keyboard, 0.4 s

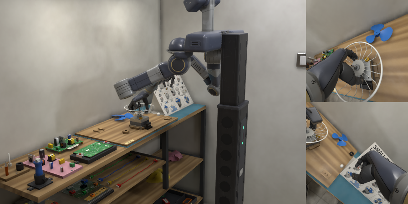R 90 435 2169, 0 100 0, -93 0 35, 11, tips 15 28 124, 15 65 126, 7 44 74, -10 41 66, -21 39 60. L -87 550 1950, 4 100 1, 99 -4 -16, 66, tips 15 -9 124, 22 -90 125, 8 -90 125, -10 -43 56, -22 -42 51. Base. Camera 1476, 0 24 97, 100 2 0

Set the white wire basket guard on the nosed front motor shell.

L> f12 x15
